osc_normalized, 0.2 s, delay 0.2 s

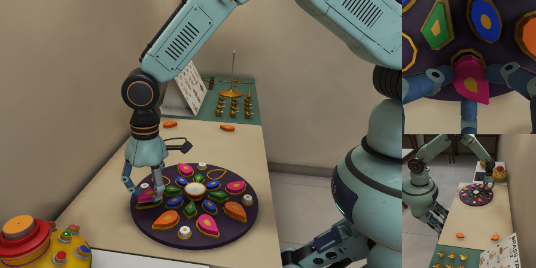R 524 99 806, 0 0 -100, 28 96 0, 34, tips 0 -25 146, 23 13 146, -21 12 146. Base. Camera 350 611 1209, 10 -90 -43, -99 -12 3

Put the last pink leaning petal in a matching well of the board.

[0.019, -0.001, -0.032, 0.000, 0.000, 0.000, 0.73, 0.000, 0.000, 0.000, 0.000, 0.000, 0.000, 0.000, 0.000, 0.000, 0.000, 0.000, 0.000]
